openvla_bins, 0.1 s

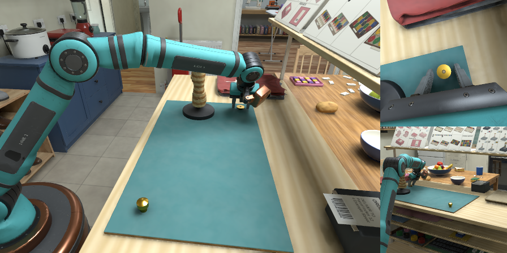R 220 -93 990, 6 51 86, 99 7 -10, 50. Camera 461, 0 -86 -52

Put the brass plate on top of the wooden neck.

128 128 128 128 128 128 54
